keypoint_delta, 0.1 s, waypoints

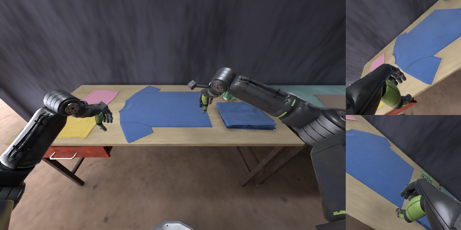R 156 359 483, 0 100 0, -1 0 100, 33, tips 15 23 125, 21 71 125, 4 71 125, -12 71 122, -28 74 109. L -317 394 396, 0 100 0, 0 0 -100, 39, tips 15 -20 124, 21 -74 125, 4 -74 125, -12 -74 122, -27 -76 109. Base. Head 0 40. Camera 1371, 0 64 76, 100 0 0

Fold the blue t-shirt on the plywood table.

R518528528500501495501500504t500500499i500500500m500500500r500500500l500501500 L514516516500501496500500505t500500500i500500501m500500500r500500500l500499500 B500501500 E500500
